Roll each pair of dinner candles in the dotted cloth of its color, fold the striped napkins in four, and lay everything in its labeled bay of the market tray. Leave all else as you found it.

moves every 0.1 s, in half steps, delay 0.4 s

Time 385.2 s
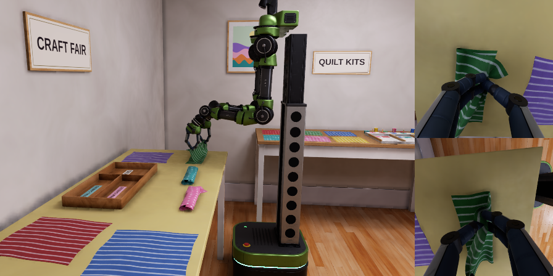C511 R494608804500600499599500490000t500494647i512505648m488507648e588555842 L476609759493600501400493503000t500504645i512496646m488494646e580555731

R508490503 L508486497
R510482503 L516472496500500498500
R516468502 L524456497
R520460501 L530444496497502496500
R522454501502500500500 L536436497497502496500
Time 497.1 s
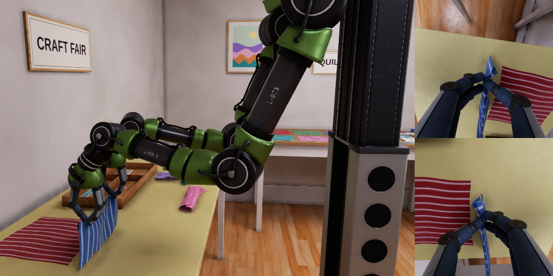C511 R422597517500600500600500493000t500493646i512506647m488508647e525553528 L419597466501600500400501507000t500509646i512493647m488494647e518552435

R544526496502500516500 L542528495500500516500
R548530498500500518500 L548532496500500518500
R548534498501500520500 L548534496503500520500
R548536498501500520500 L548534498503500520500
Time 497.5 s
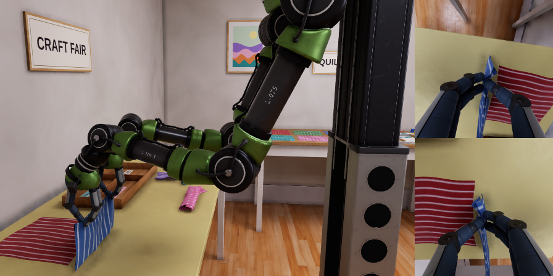C511 R420598518498600500600502494000t500493646i512506647m488508647e524553528 L418598466498600500400498507000t500509646i512493647m488494647e517552435

R548536496502500518500 L548536496503500520500
R546536498502500518500 L546536496500500518500
R544536498500500516500 L546538496500500516500
R544538498500500516500 L544538496500500516500
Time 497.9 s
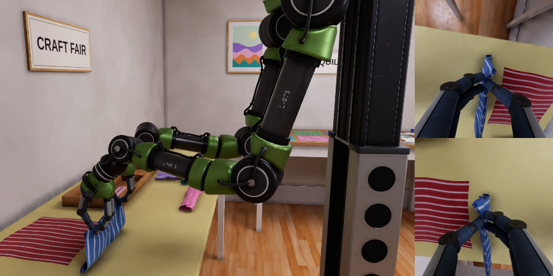C511 R428603517487599501599513494000t500493646i512506647m488508647e536557529 L425603465487599501401487507000t500509646i512493647m488494647e528556432

R544538496500500516500 L546538496500500516500
R546540496502500516500 L546540496502500516500
R546538496502500516500 L544540496502500516500
R546538498502500516500 L544538496502500516500
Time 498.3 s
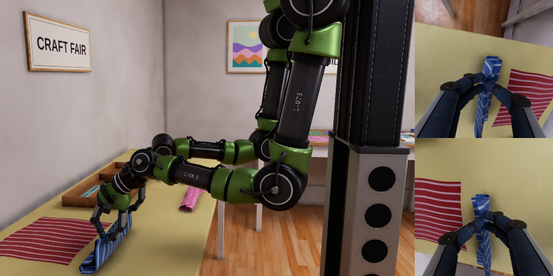C511 R436611517475597501597525494000t500493646i512506647m488508647e552559531 L434611465475597501403475506000t500509646i512493647m488494647e543559427

R544538498500500516500 L546538496500500516500
R546536498500500516500 L548536496500500514500
R548534498500500514500 L548534498502500514500
R546528498502500512500 L546528496502500512500
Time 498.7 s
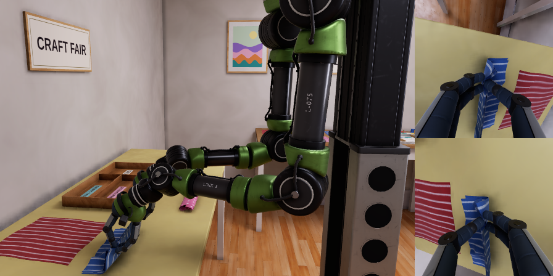C511 R443617516467595502594533494000t500493646i512506647m488508647e560560533 L440617465467594502406467506000t500509646i512493647m488494647e550560423

R542524497501500510500 L542524497502500512500
R532516498501500508500 L532516496
R524512499 L522510497
L512504498500500502500
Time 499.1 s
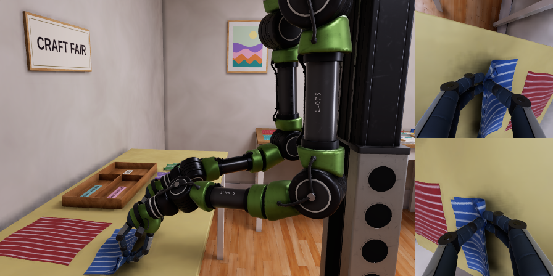C511 R450623516459591502591541494000t500493646i512506647m488508647e569559536 L448623464459591503409459506000t500509646i512493647m488494647e558559419

R506502499500500502500
L502500500
hold
hold
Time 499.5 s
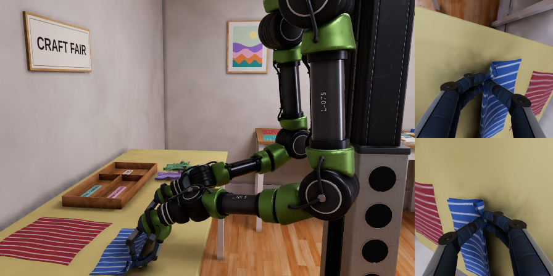C511 R456626515455589503589545495000t500493646i512506647m488508647e575558538 L453626464455589503411455506000t500509646i512493647m488494647e562559416

R502498502t500513494i500489495 L502498500t500486494m500511495
R504496501t500503497i500499498m500499498 L504496499t500495496i500503497m500503497
Rt500482500i500518500m500517500 Lt500511499i500488499m500487499
R506494499t500470500i500529499m500524500 L508494499t500522500i500477500m500478500
R510492499t500470501m500527501 L510492499t500524501i500476501m500476500
R514488498t500480500i500520500m500520500 L514488498t500515500i500484500
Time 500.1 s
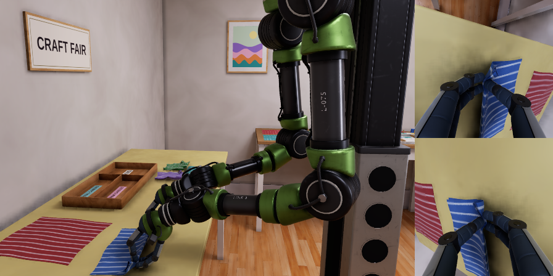C511 R456626515455589503589546495000t500493646i512506647m488508647e575558538 L453626464455589503411455506000t500509646i512493647m488494647e563559416

R518486500 L516486498t500506500i500493500m500492500
R518484500 L518486498
R518486500 L518486500
R518486498 L518486500
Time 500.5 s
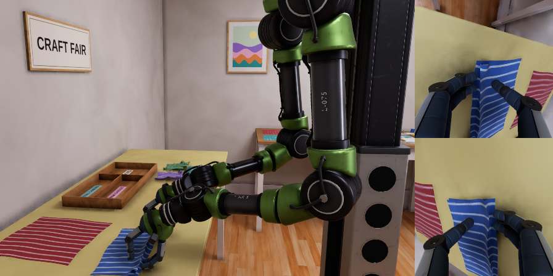C511 R457625515455589503589545495048t500466646i512531647m488531647e577558539 L454625464455589503411455506038t500529645i512473647m488474647e564559415

R516486498 L518484500
R514482498 L516484498
R514482498 L512482500
R512480498 L510482499
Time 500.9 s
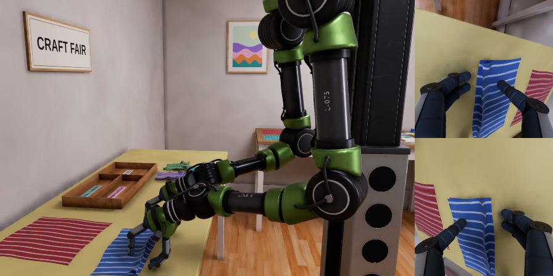C511 R459623515455589503589546495061t500460646i512538647m488539647e579557540 L456623463455589503411455506046t500532645i512469647m488469647e566558413

R510480499 L510480499
R506480499 L508480499
R506480501 L506478499
R506480501 L506478499
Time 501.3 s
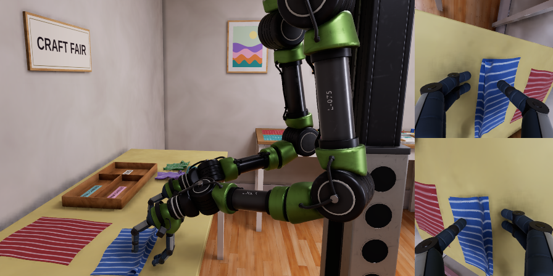C511 R462620515455589503589546494061t500460646i512538647m488539647e581557541 L459620463455589503411455506046t500532645i512469647m488469647e568558411

R506480501 L506480499
R506482499 L504482501
R504486499 L504488499
R502490500 L502490500
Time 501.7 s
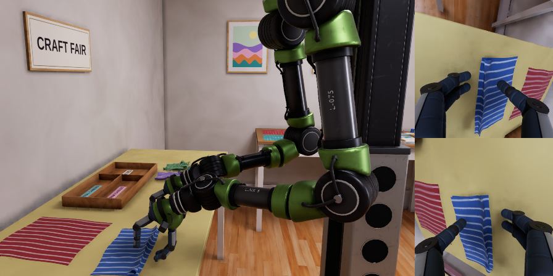C511 R463617515454589503589546495061t500460646i512538647m488539647e583556542 L460617463455589503411455506046t500532645i512469647m488469647e569557410

hold
hold
hold
R498500496498508498500 L499498492500498498500
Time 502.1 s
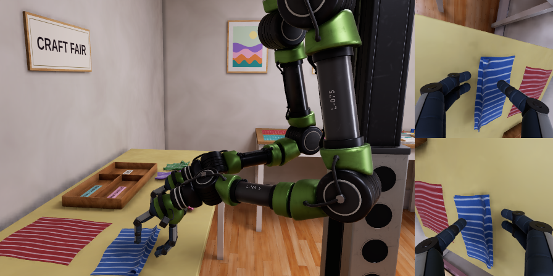C511 R464614515454589503589546495061t500460646i512538647m488539647e584556542 L461614463455589503411455506046t500532645i512469647m488469647e570557409

R493500493495516495500 L495496480501496496500
R486500488491526491500 L488492467501492494500
R484500486488532487500 L484490456503490492500
R482500484486538486500 L481490450503490490500
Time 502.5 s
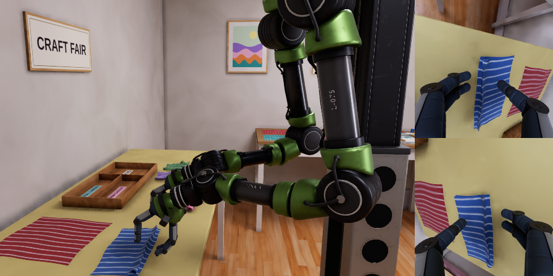C511 R464613515455589503589545494061t500460646i512538647m488539647e584556542 L461613463455589503411455506046t500532645i512469647m488469647e570557409

R482500482486540486500 L481490448503490490500
R480500482486540486500 L481490448502490488500
R480500482486540486500 L481488448502490488500
R480500482486540486500 L481488448503490490500
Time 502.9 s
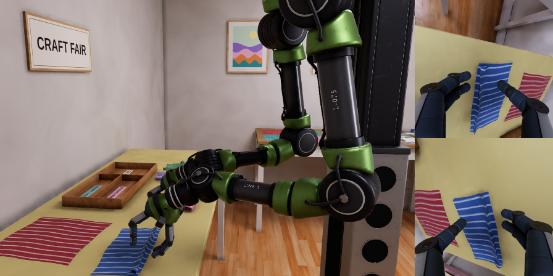C511 R462614513460592504589540478061t500460646i512538647m488539647e579557541 L459612457459591502409459501046t500532645i512469647m488469647e571557411

R480500482486542486500 L481490448503490490500
R480502482486542486500 L481490448503490490500
R480502482486540486500 L481488448502490488500
R479504480486540486500 L481488448500490488500
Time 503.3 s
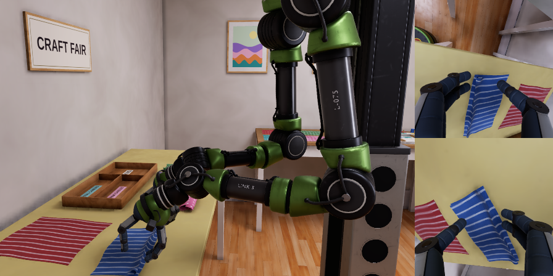C511 R458614510470595505583528451061t500460646i512538647m488539647e566559536 L455611447466594502406466494046t500532645i512469647m488469647e570558415

R481504478488542487500 L481488448501490490500
R481506476491542489500 L484490452501490490500
R480506472494544489500 L486490457503490492500
R478508471494544489500 L490492469501494494500
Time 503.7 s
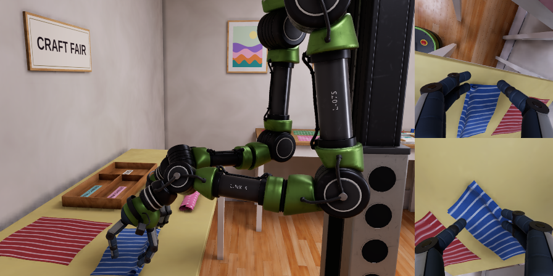C511 R454615506480598502570516430061t500460646i512538647m488539647e555560531 L452609438473596502404473488046t500532645i512469647m488469647e568558419

R478510471495544491500 L493494479501496496500
R478512471495544491500
R480512470497544490500 L501498496
R480512470497544490500
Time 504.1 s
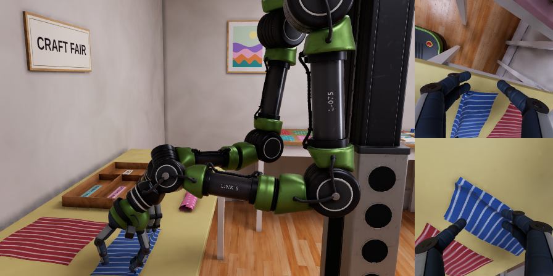C511 R451616503486599502553509415061t500460646i512538647m488539647e547559527 L449608431478597501404478483046t500532645i512469647m488469647e564559421

R482512472497544490500
R483514474495544491500
R483520478495542491500
R485530480495534493500
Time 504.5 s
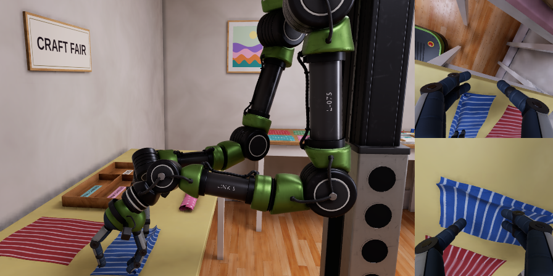C511 R446619497493600502525504403061t500460646i512538647m488539647e531554518 L448607429479598502404480482046t500532645i512469647m488469647e563559421

R488540481498522496500
R492540487500512498500
R497534492
R500520498
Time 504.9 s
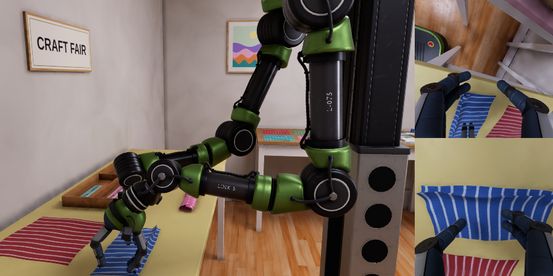C511 R444622493498600501503501400061t500460646i512538647m488539647e522550514 L448607429479598502404480482046t500532645i512469647m488469647e563559421

hold
Ri500501500
hold
R502504502500500500500i500502500
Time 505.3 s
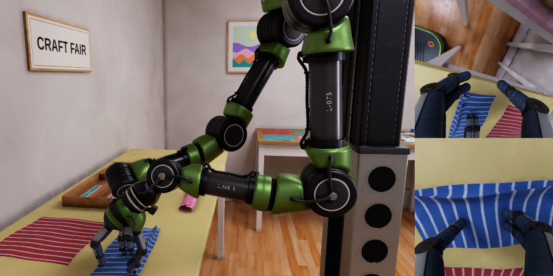C511 R442629490500600500495500400061t500460646i512538647m488539647e514545510 L448607429479598502404480482046t500532645i512469647m488469647e563559421

hold
Rm500501500
Rt500505500i500495500m500495500
hold
hold
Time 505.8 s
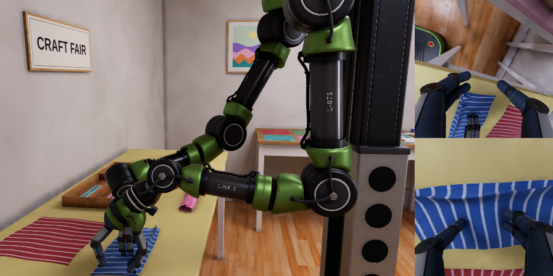C511 R442629490500600500495500400061t500460646i512538646m488539646e514545510 L448607429479598502404480482046t500532645i512469647m488469647e563559421

Rt500505500i500495500m500495500
Rt500505500i500495500m500495500
Rt500505500
Rt500505500i500496500m500495500
Rt500505500i500496500m500495500
Rt500505500i500496500
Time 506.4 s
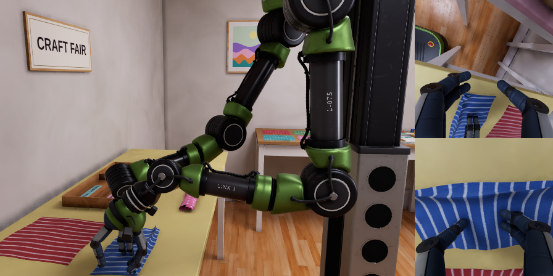C511 R442629490500600500495500400054t500464646i512535646m488535646e514545510 L448607429479598502404480482046t500532645i512469647m488469647e563559421

Rt500505500i500496500m500495500
Rt500505500i500496500
Rt500505500i500496500m500496500
Rt500505500i500496500m500496500
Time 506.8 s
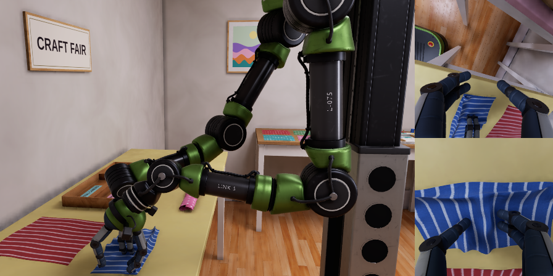C511 R442629490500600500495500400045t500468646i512531646m488530646e514545510 L448607429479598502404480482046t500532645i512469647m488469647e563559421

Rt500505500i500496500m500496500
Rt500505500i500496500m500496500
Rt500505500i500496500m500496500
Rt500505500i500496500m500496500
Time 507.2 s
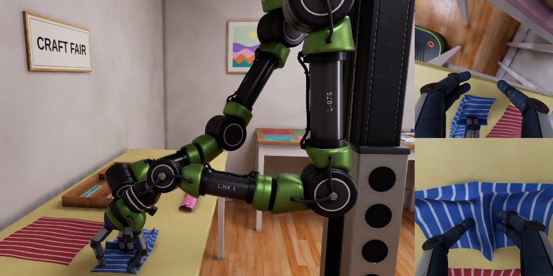C511 R442629490500600500495500400036t500473646i512527646m488526646e514545510 L448607429479598502404480482046t500532645i512469647m488469647e563559421

Rt500505500i500496500m500496500
Rt500505500i500496500m500496500
Rt500504500i500496500m500496500
Rt500504500i500496500m500496500
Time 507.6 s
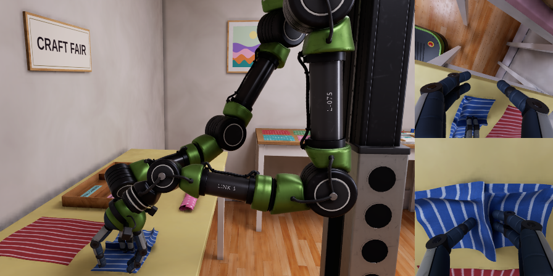C511 R442629490500600500495500400027t500478645i512523646m488522646e514545510 L448607429479598502404480482046t500532645i512469647m488469647e563559421

Rt500504500i500496500m500496500
Rt500504500i500496500m500496500
Rt500504500i500496500m500496500
Rt500504500i500496500m500496500
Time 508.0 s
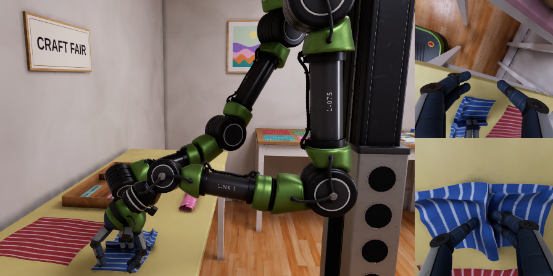C511 R442629490500600500495500400017t500484645i512518646m488518646e514545510 L448607429479598502404480482046t500532645i512469647m488469647e563559421

Rt500504500i500496500m500496500
Rt500504500i500496500m500496500
Rt500504501i500496501m500496501
Rt500504500m500496500
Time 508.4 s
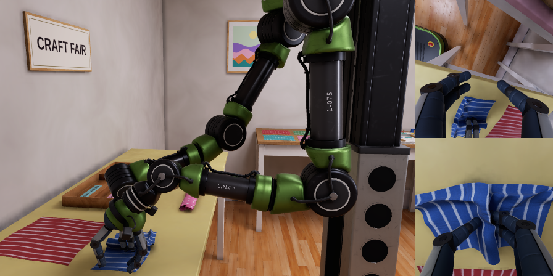C511 R442629490500600500495500400008t500488645i512514646m488514646e514545510 L448607429479598502404480482046t500532645i512469647m488469647e563559421

Rt500499500i500495500m500495500
Rt500500499i500494499m500494499
Ri500498499m500494499
Rm500494500
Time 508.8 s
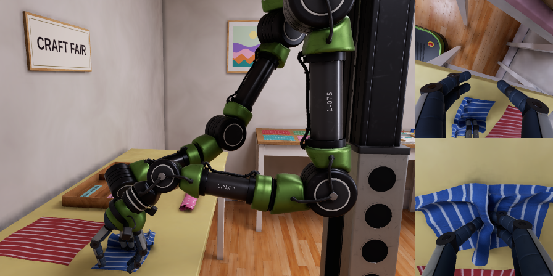C511 R442629490500600500495500400002t500492646i512511647m488511647e514545510 L448607429479598502404480482046t500532645i512469647m488469647e563559421

Rt500501500m500497500
Rt500505498i500495499m500496498
Rt500511495i500491497m500493496
Rt500514493i500488495m500490494
Rm500489495
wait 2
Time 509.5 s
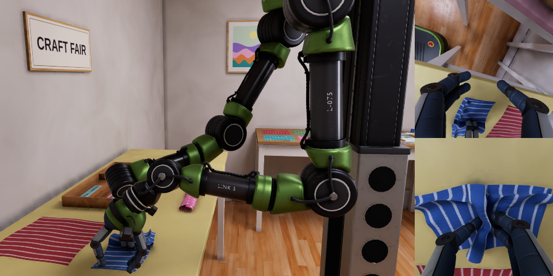C511 R442629490499600500495500400000t500490645i512509647m488507647e514545510 L448607429479598502404480482046t500532645i512469647m488469647e563559421

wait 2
R504494503
R504482503500498502500
R502466504i500490496
R503452506501498504500
R505446507501498504500
R504444512501498506500m500491496
R504444514501498506500
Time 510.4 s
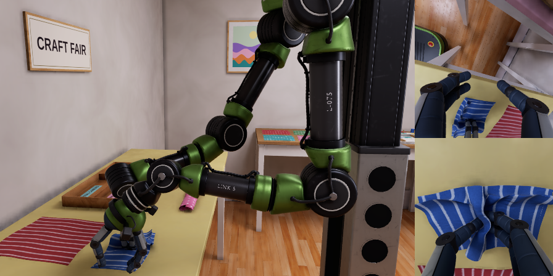C511 R442628490500600500495500400000t500492644i512507646m488507647e515546510 L448607429479598502404480482046t500532645i512469647m488469647e563559421

R502444518501498506500
R503448524501498506500
R504450528
R504454532501500504500
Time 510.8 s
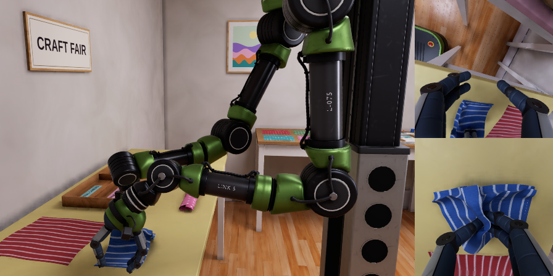C511 R442619491497600500497500400000t500493644i512506646m488506646e519549512 L448607429479598502404480482046t500532645i512469647m488469647e563559421

R503456536501500506500
R503458540501498506500
R503462542501498506500
R504464546501498506500
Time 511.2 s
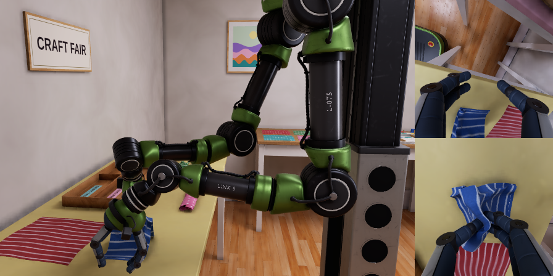C511 R442609496493600500498500400000t500493644i512506646m488506646e524551516 L448607429479598502404480482046t500532645i512469647m488469647e563559421

R504470548
R504474550
R503480554500502498500
R503488556499504496500
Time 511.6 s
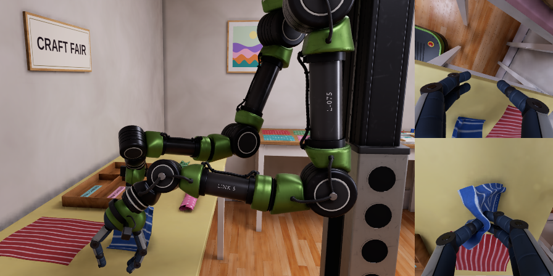C511 R442602502490599501499500400000t500493644i512506646m488506646e527553519 L448607429479598502404480482046t500532645i512469647m488469647e563559421

R501492556499504494500
R503496556499504494500
R503500556501504494500
R503504556501504494500
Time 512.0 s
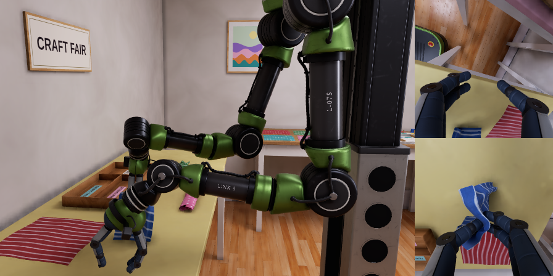C511 R443598511489599500498500400000t500493644i512506646m488506646e529554523 L448607429479598502404480482046t500532645i512469647m488469647e563559421

R503508556499504494500
R503514554495504495500
R505518554493502495500
R505522552489500495500
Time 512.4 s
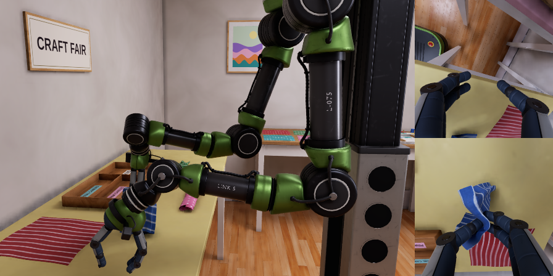C511 R443598520493600500496500400000t500493644i512506646m488506646e529554525 L448607429479598502404480482046t500532645i512469647m488469647e563559421

R505526552488500498500
R504530550486500498500
R504532548484500500500
R504534546484500500500
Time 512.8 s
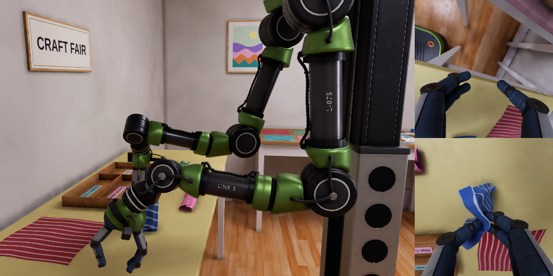C511 R443600529496600498494498400000t500493644i512506646m488506646e529555527 L448607429479598502404480482046t500532645i512469647m488469647e563559421

R506534544484500500500
R506534544484500500500
R506534546484500500500
R504536546482500500500
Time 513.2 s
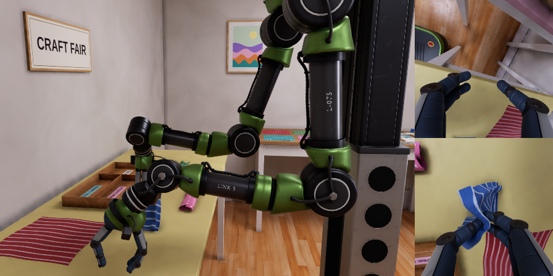C511 R444605538498599490494490401000t500493644i512506646m488506646e530555531 L448607429479598502404480482046t500532645i512469647m488469647e563559421

R504534546480500501500
R504534546480500501500
R504532548480500503500
R504532548480500503500
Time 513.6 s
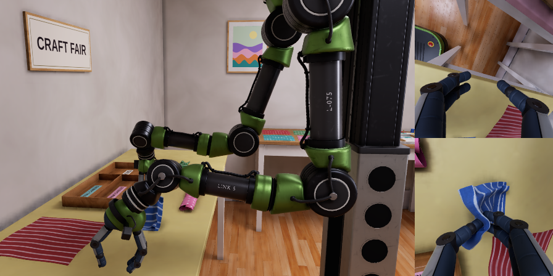C511 R444611545498598480494480402000t500493644i512506646m488506646e530555534 L448607429479598502404480482046t500532645i512469647m488469647e563559421

R506530548480500503500
R506528550482500502500
R504524550484500502500
R504522548486500502500
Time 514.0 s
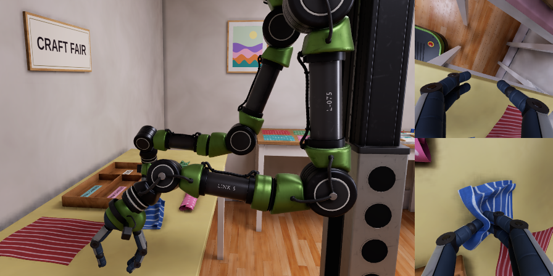C511 R445618554498594466494466406000t500493644i512506646m488506646e529555539 L448607429479598501404480482046t500532645i512469647m488469647e563559421

R505518542488500502500
R504512532492500501500
R505508522
R501502510498500500500
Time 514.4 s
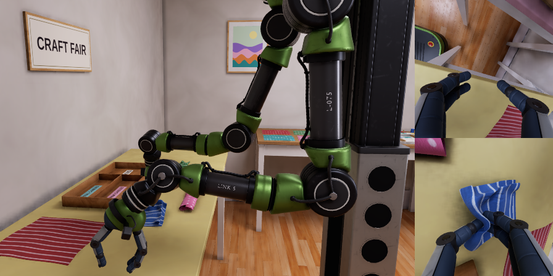C511 R445623562497590457495457410000t500493644i512507646m488506646e527554543 L448607429479598501404480482046t500532645i512469647m488469647e563559421

hold
hold
R502498500
hold
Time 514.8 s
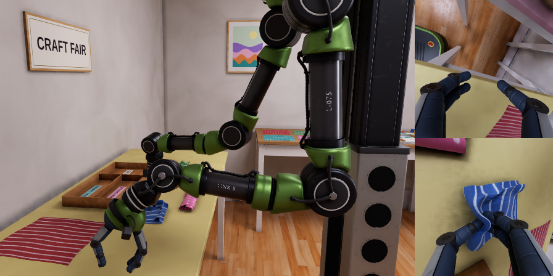C511 R446626568497587452495452413000t500493644i512507646m488506646e525552547 L448607429479598501404480482046t500532645i512469647m488469647e563559421

Ri500492496
R502498500t500502498i500499498m500499498
R502496502t500487501i500513500m500514500
Rt500477502i500523501m500524501
R502494504t500476502i500523501m500524501
R503492508t500485501i500515501
R502488512m500507500
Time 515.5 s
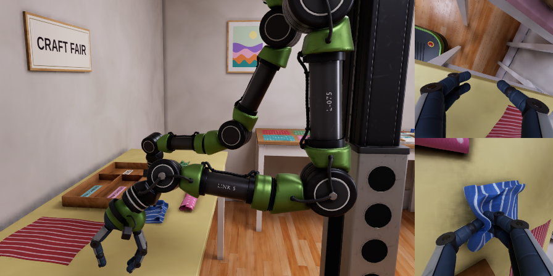C511 R446625568497587451495451413000t500492644i512507645m488506646e525552547 L448607429479598501404480482046t500532645i512469647m488469647e563559421

R502486514
R502484514
R504484516
R504484516
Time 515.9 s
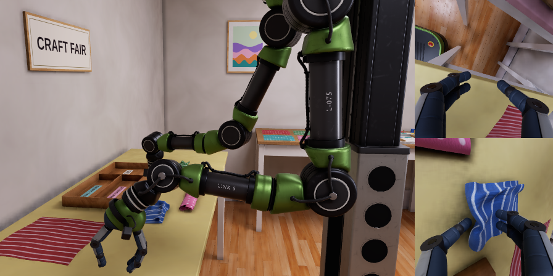C511 R446625569497587451495451413044t500469646i512529647m488530647e525552547 L448607429479598501404480482046t500532645i512469647m488469647e563559421

R504484516
R502484514
R501482510
R501480508
